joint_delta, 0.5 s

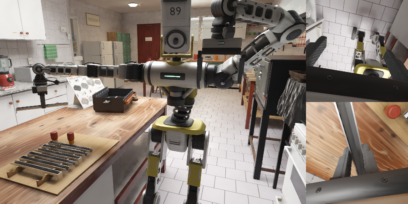R joints 101 104 -92 61 -96 94 -6, 203 -732 199, 3 -3 -100, 60 80 0, 22. L joints -23 134 55 107 136 -97 50, 344 216 425, 0 0 -100, 0 -100 0, 110. Torso joints 445. Base. Camera 1027 248 527, -90 -34 -27, -35 94 -1

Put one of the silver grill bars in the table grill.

R500502501502500500501478 L501499500501500500500500 B392500500
